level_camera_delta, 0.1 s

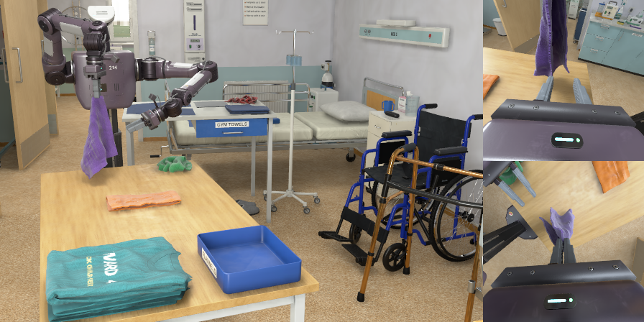R -580 318 2127, 0 100 0, -9 0 -100, 3. L -477 478 2228, -86 38 -34, -39 -5 92, 39. Base. Camera 1530, 0 27 96, 100 0 0

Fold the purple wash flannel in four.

R500500500500500500497 L476501503508493501500 B500500500
